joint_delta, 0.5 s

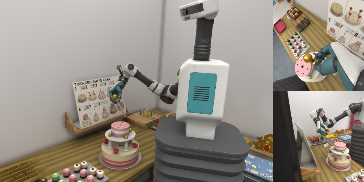R joints 26 49 103 88 -99 43, 447 -316 319, -40 67 -62, 88 11 -45, 6, tips 14 34 124, 23 55 125, 6 55 125, -10 43 55, -22 42 51. Torso joints 445. Base. Camera 69 837 691, 21 -95 -25, -97 -23 4

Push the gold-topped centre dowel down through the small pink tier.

R511512509710539444494t501519493i499494498m500491495r500500500l501500500 B500500500
